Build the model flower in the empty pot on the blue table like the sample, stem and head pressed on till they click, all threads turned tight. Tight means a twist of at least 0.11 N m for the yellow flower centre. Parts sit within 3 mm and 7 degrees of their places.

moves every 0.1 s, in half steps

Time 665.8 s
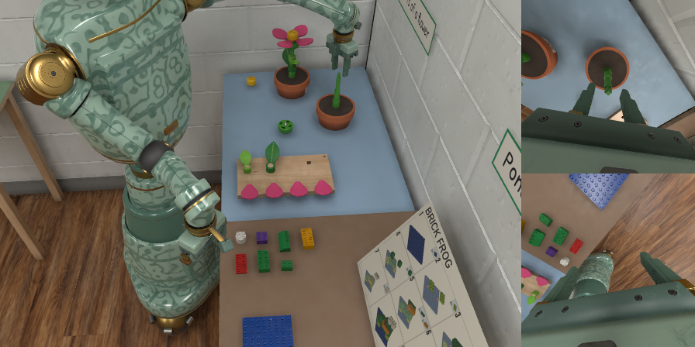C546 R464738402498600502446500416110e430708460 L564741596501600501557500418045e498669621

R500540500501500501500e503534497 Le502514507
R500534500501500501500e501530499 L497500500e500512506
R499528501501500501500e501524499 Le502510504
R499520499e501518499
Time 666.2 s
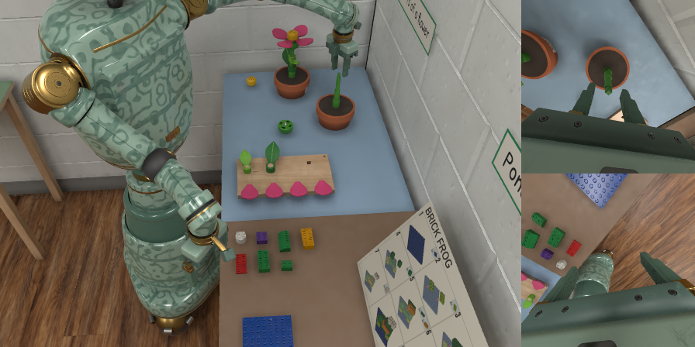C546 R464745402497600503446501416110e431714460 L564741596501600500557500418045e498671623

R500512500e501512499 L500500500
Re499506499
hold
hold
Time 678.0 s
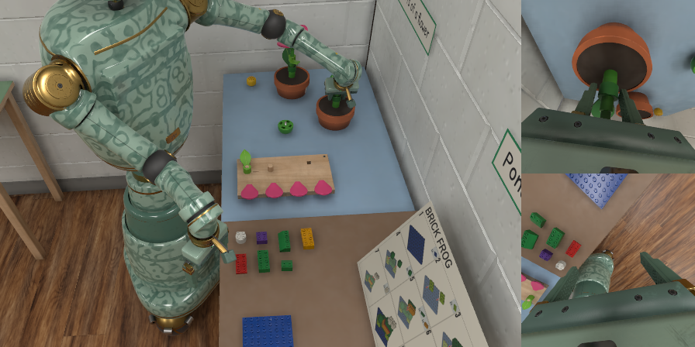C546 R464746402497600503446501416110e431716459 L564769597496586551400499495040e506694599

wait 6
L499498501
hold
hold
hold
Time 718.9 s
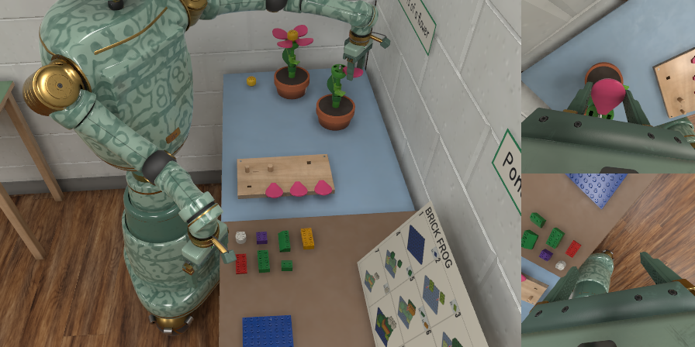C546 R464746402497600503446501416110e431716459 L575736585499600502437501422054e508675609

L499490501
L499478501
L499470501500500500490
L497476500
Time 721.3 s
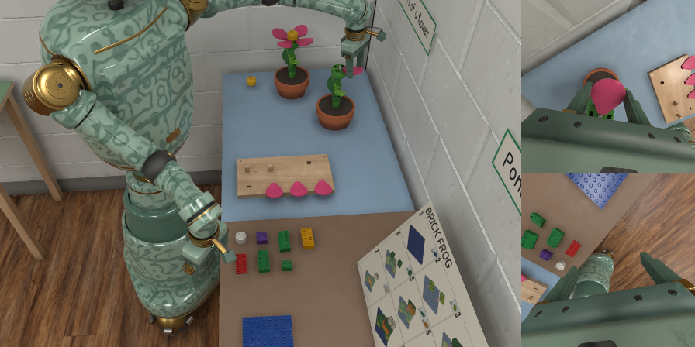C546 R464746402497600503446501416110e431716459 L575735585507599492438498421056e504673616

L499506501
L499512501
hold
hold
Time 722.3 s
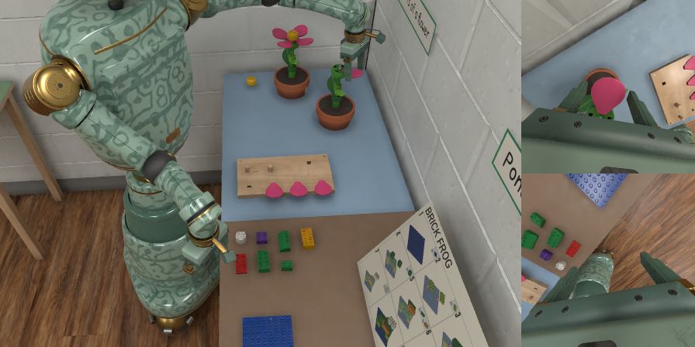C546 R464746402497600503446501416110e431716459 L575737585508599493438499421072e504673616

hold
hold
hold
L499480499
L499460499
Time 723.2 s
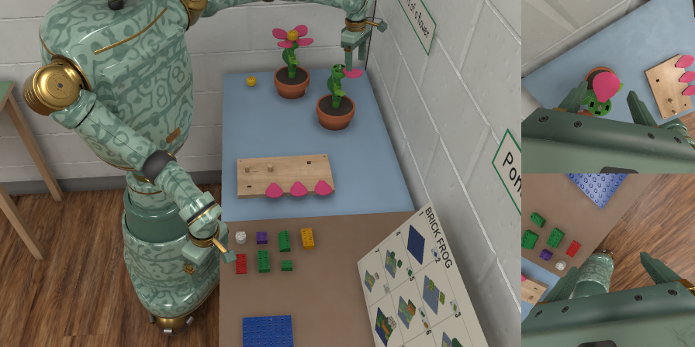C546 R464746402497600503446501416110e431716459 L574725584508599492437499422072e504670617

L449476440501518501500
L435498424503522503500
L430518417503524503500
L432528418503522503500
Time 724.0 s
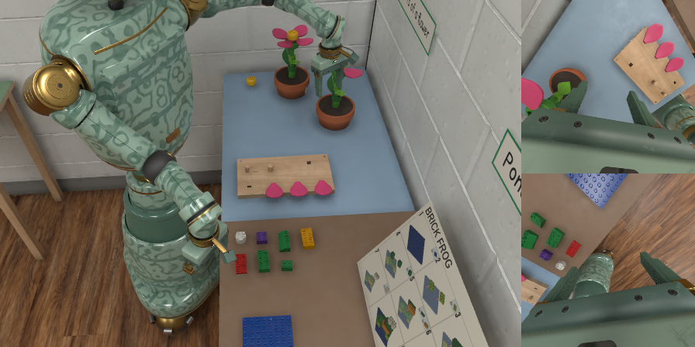C546 R464746402497600503446501416110e431716459 L548732553503600494417500445072e505674615

L438550424501520501500
L438552424503520503500
L436554425503520503500
L438556426503520500500
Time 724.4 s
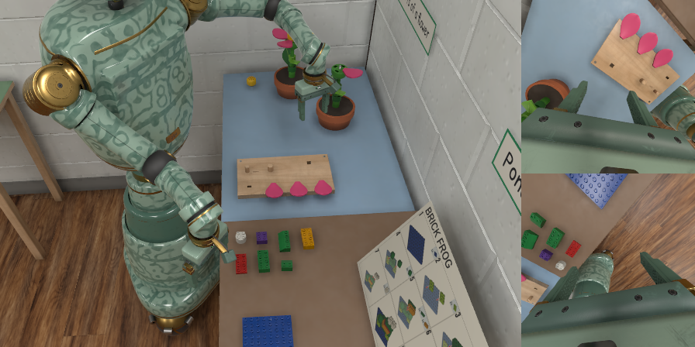C546 R464746402497600503446501416110e431716459 L537741539502600496410500456072e508683606

L439556428503520500500
L439556428501520501500
L439558428501520501500
L440560429501520499500
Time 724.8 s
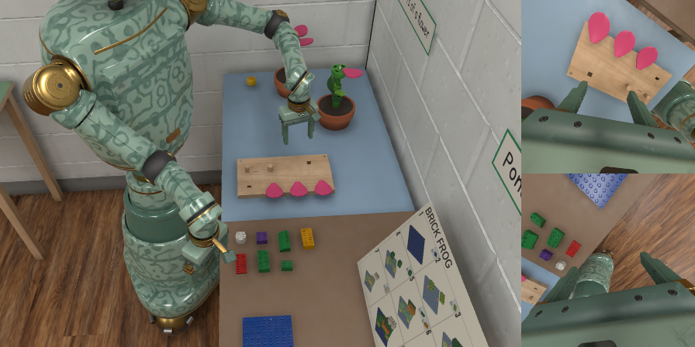C546 R464746402497600503446501416110e431716459 L522755521500600498404500471072e509694594

L442560428501520499500
L442562431503520500500
L443564432503520500500
L448566436501518499500
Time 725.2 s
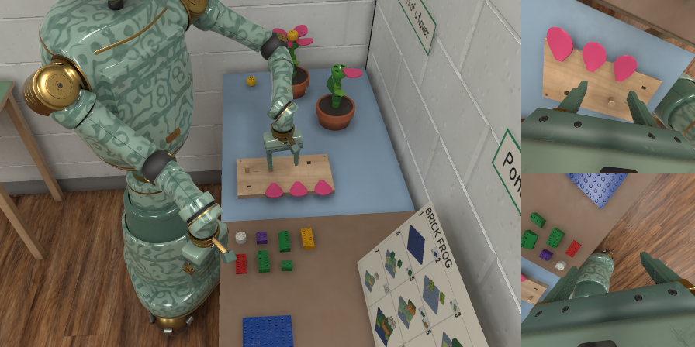C546 R464746402497600503446501416110e431716459 L511767508500600500401500484072e507704578

L459564450500514500500
L472560468500510500500
L488536486
hold
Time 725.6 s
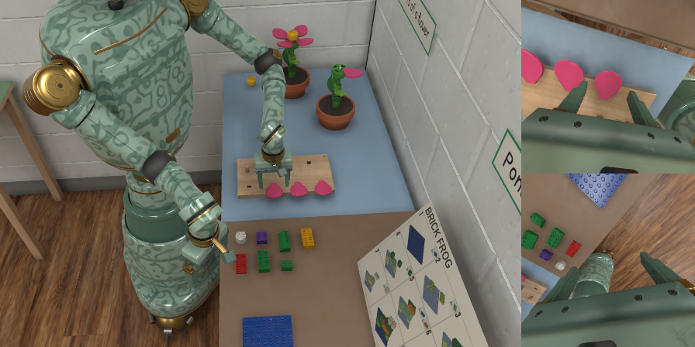C546 R464746402497600503446501416110e431716459 L504780499500600500400500493072e502711570

hold
L499498501
L500502500500502500500
L500516500500504500500
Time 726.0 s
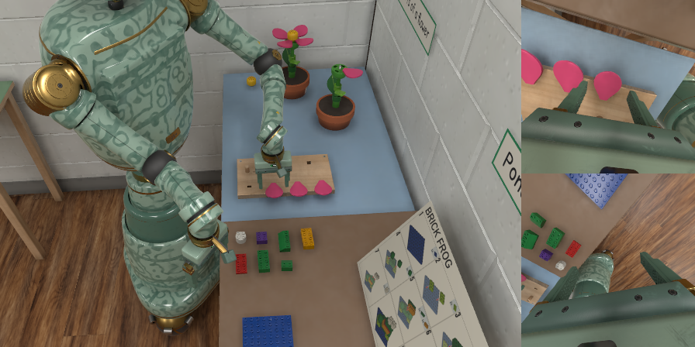C546 R464746402497600503446501416110e431716459 L504781499500600500400500494072e502711570

L501532501500504500500
L500540503
L499538501
L500528500
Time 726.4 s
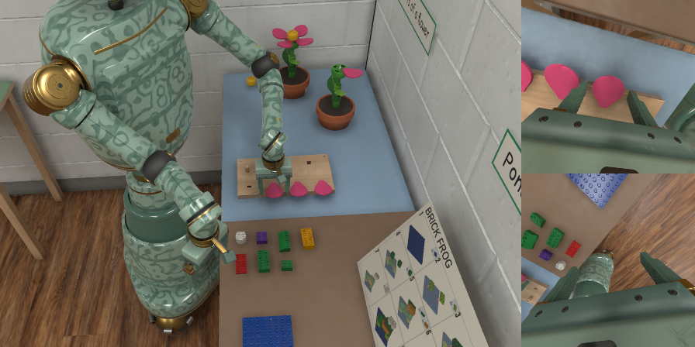C546 R464746402497600503446501416110e431716459 L504788499500600500400500496072e500714569

L500516500
L500506500
hold
L499502501500500500477
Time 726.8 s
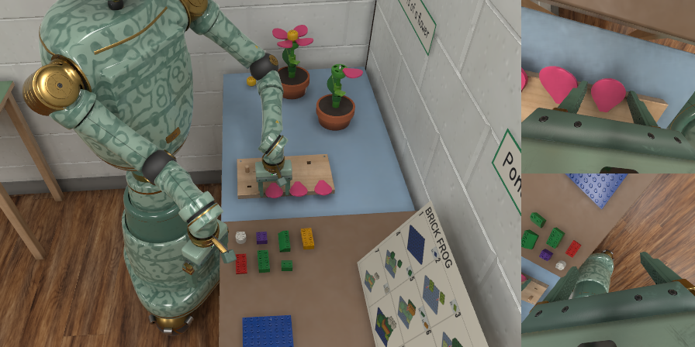C546 R464746402497600503446501416110e431716459 L504790499500600500400500496072e499714568

hold
hold
hold
hold
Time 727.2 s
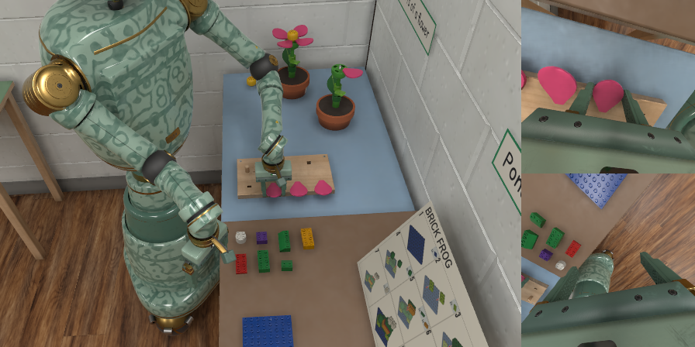C546 R464746402497600503446501416110e431716459 L503790499500600500400500496051e499714568

hold
L503494503
L503486503
L500476500
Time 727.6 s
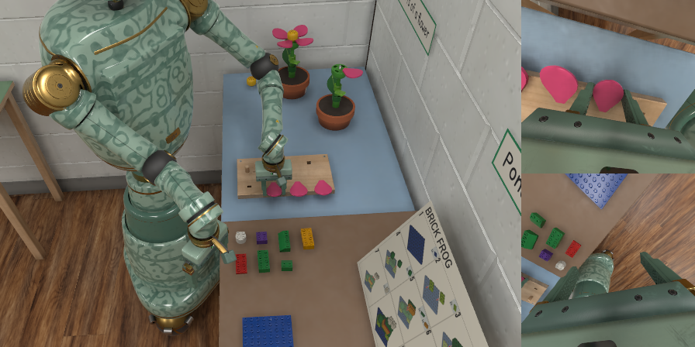C546 R464746402497600503446501416110e431716459 L504789499500600500400500496050e500714568

L500466500
L504450507499496499500
L510434518500488500500
L528422546500468500500
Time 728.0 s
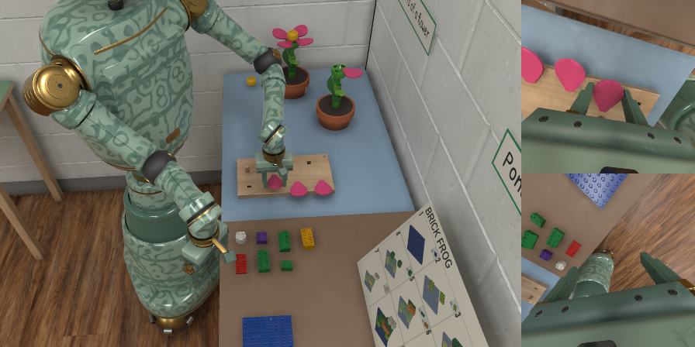C546 R464746402497600503446501416110e431716459 L505779501501600500400501492050e503710572

L545416571500452500500
L554420588500442500500
L557424591501440501500
L560424591500440503500
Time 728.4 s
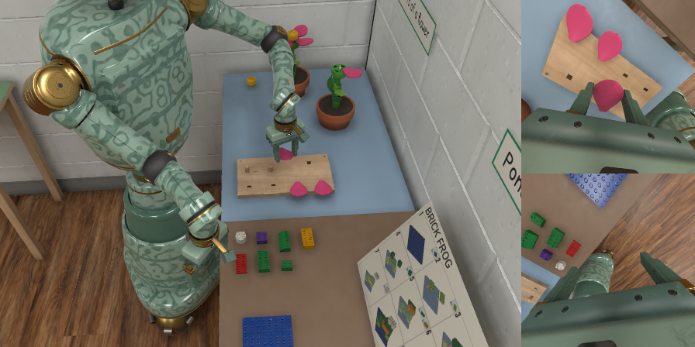C546 R464746402497600503446501416110e431716459 L516762517501600500411501455050e508699589

L560426593500440503500
L561430595500440500500
L561432598500440500500
L560434596500440500500
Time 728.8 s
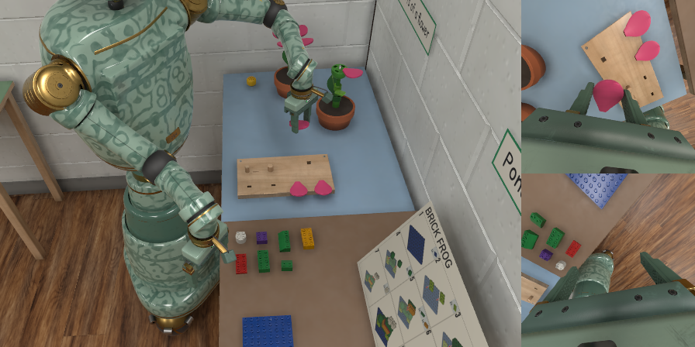C546 R464746402497600503446501416110e431716459 L528748537501600500438500422050e507685606

L561434598501440501500
L563436596501440501500
L564438598500440500500
L563442599500440500500
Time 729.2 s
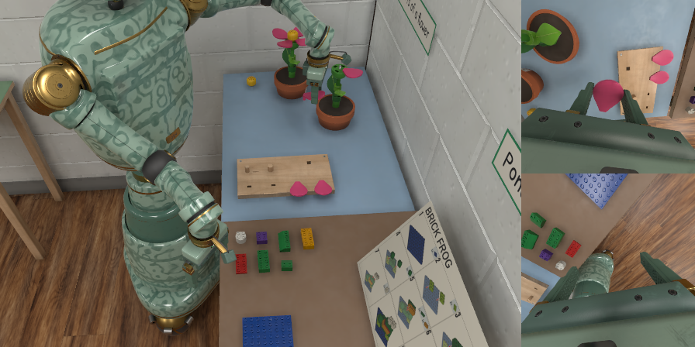C546 R464746402497600503446501416110e431716459 L540736554500600500472501404050e503672618

L563444602500438500500
L564450603500436500500
L567454603500434500500
L567462603500434500500
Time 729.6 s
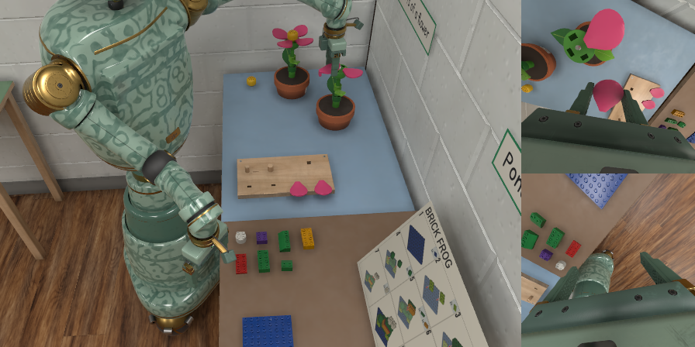C546 R464746402497600503446501416110e431716459 L556724578500600500523500403050e499665623

L569472607500432500500
L569490607501430499500
L564512600501434499500
L547538573501450499500
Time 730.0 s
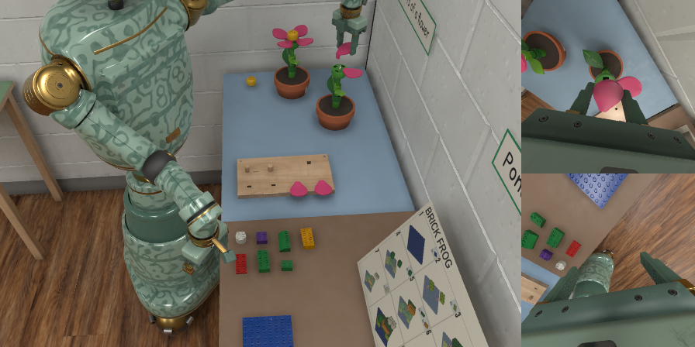C546 R464746402497600503446501416110e431716459 L568720598500600500563500422050e501665621

L526556542503472500500
L510542515503488500500
L503518503
hold
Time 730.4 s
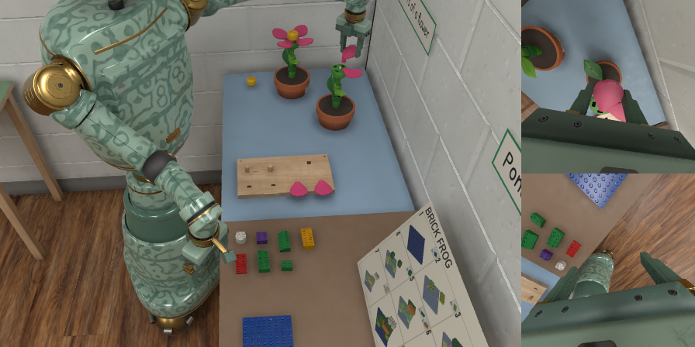C546 R464746402497600503446501416110e431716459 L574729606499600500577501436050e503669619

hold
L500502500501502501500
L500506500500504503500
L500512500
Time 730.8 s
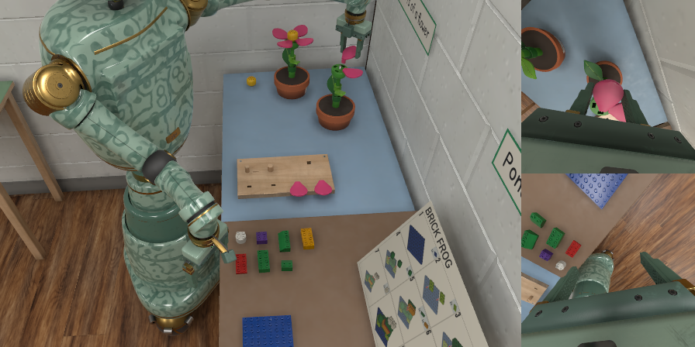C546 R464746402497600503446501416110e431716459 L574730606498600501576502435050e503669618

L500516500
L500516500
L499512499
L499510499
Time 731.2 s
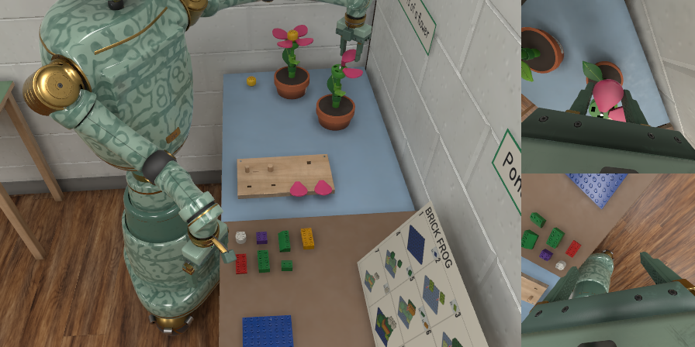C546 R464746402497600503446501416110e431716459 L574733606498600501575502434050e504670617

L499510499
L499514499
L499514499
L499510499
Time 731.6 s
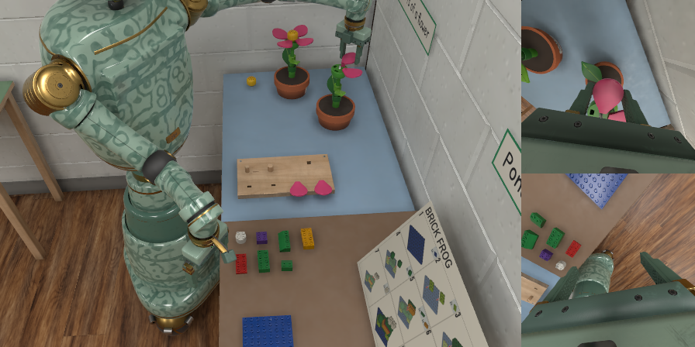C546 R464746402497600503446501416110e431716459 L574736606498600501576502434050e504671617

hold
L497502500501500501496
hold
L497502497500500500500
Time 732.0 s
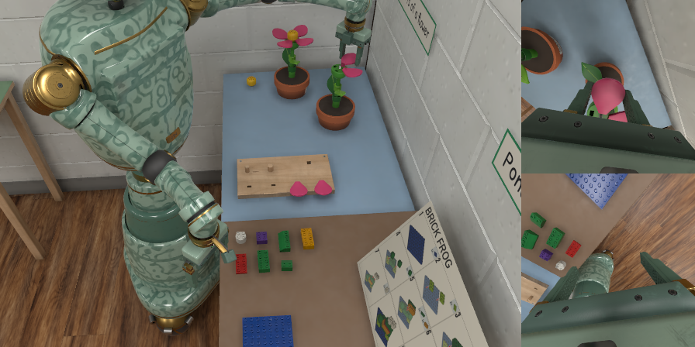C546 R464746402497600503446501416110e431716459 L574736606498600502576503435054e504671617

hold
L497500497500500500492
hold
hold
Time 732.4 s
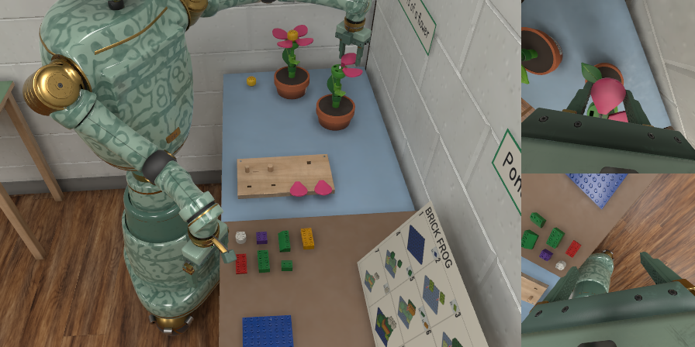C546 R464746402497600503446501416110e431716459 L574736606499600502576502435056e504671617

L497490497
L497478497
L497472497
L499476499
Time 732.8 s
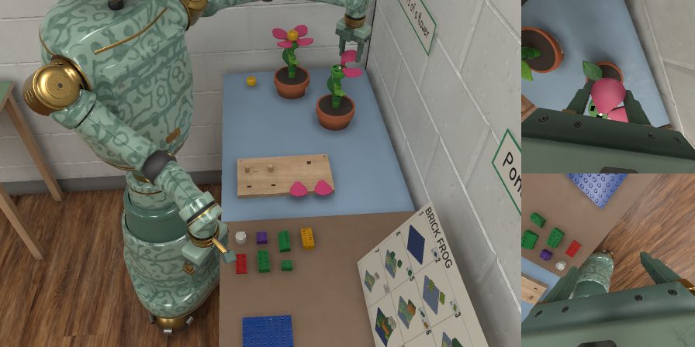C546 R464746402497600503446501416110e431716459 L573732606498600502576502435056e503670617

L499486501
hold
hold
hold
L500502500504500496500
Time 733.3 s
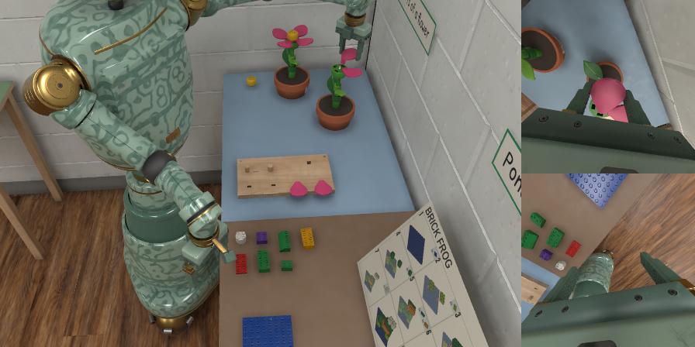C546 R464746402497600503446501416110e431716459 L573731606498600502576502435056e503670618

L501504501505500491500
L501508501505500491500
L500510500
L499510499500500500500
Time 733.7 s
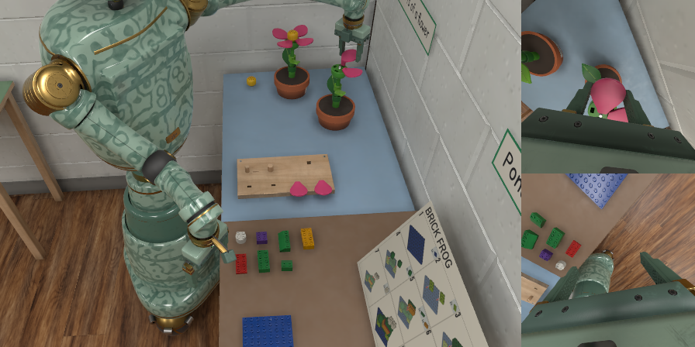C546 R464746402497600503446501416110e431716459 L574733606503600505576501435056e502669619

L499510499
hold
hold
hold
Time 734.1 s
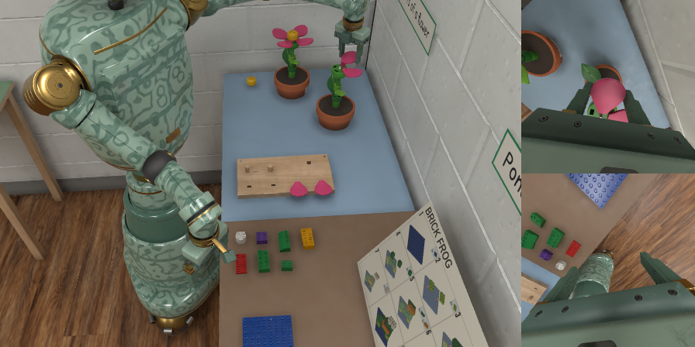C546 R464746402497600503446501416110e431716459 L574734606503600505576501435056e502670619

L499506499
L499512499
L499510499
L499504499
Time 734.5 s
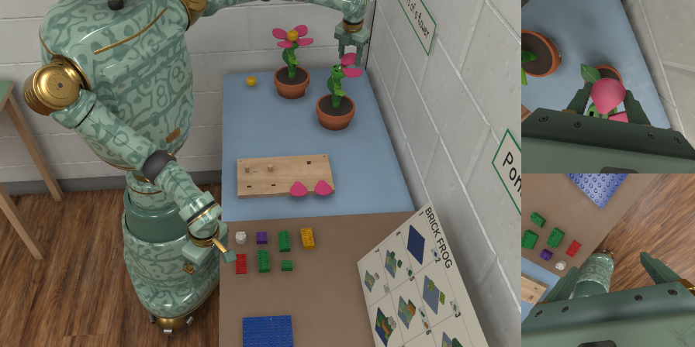C546 R464746402497600503446501416110e431716459 L574736606503600505576501435056e502670619

hold
hold
L499502499500500500516
hold
hold
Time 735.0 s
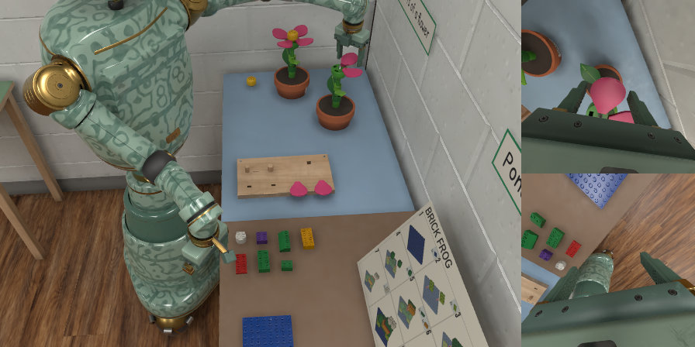C546 R464746402497600503446501416110e431716459 L574736606503600505576501435072e502670619

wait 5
L499498501
hold
L499498501
hold
L500498500
hold
L500496500
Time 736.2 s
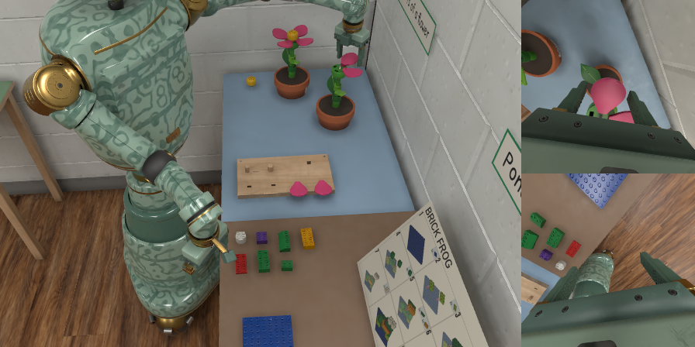C546 R464746402497600503446501416110e431716459 L574736606503600505576501435072e502670619

L499478501
L499460501
L499452499
L499454499
